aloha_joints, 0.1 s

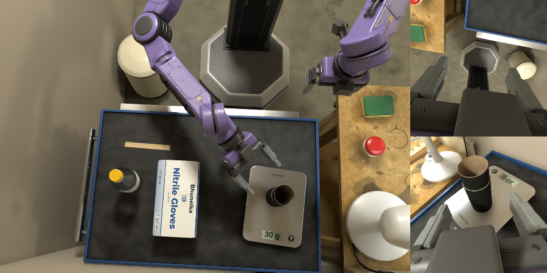R joints 74 27 117 72 67 50 155, 726 -29 124, 59 65 -47, 74 -67 1, 94. L joints 155 2 27 71 21 -106 59, 523 103 268, 0 0 -100, 0 -100 0, 94. Torso joints 756. Camera 836 -174 1080, -22 -1 -98, -5 100 0
[2.703, 0.029, 0.480, 1.236, 0.362, -1.844, 1.023, 1.00, 1.293, 0.465, 2.049, 1.264, 1.172, 0.870, 2.706, 1.00, 0.756]

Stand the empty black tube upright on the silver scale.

[2.701, 0.029, 0.479, 1.234, 0.361, -1.844, 1.022, 1.00, 1.306, 0.523, 2.058, 1.336, 1.178, 0.907, 2.720, 1.00, 0.756]
